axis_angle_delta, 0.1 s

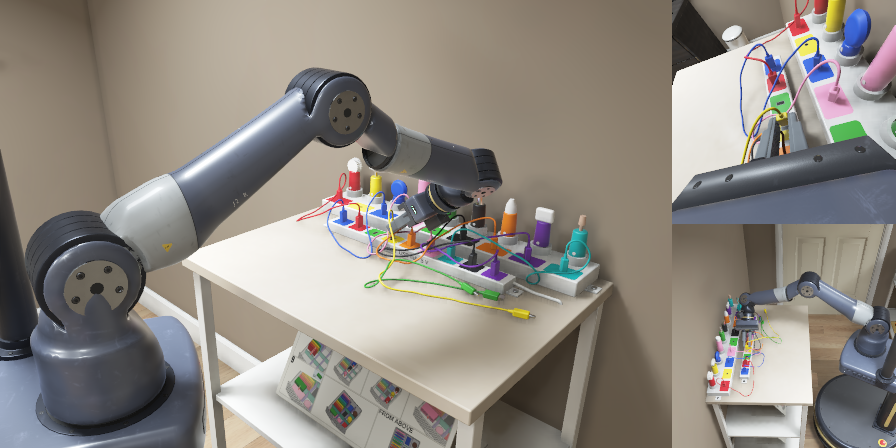R 598 317 53, -35 68 -65, 89 46 -1, 15. Base. Camera 151 -653 481, 29 88 -37, 95 -31 0

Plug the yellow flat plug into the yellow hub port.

position: 0.0 0.0 0.0; rotation: 0.73 -0.41 -0.55 0.1; gripper: 0.0
base: 0.0 0.0 0.0
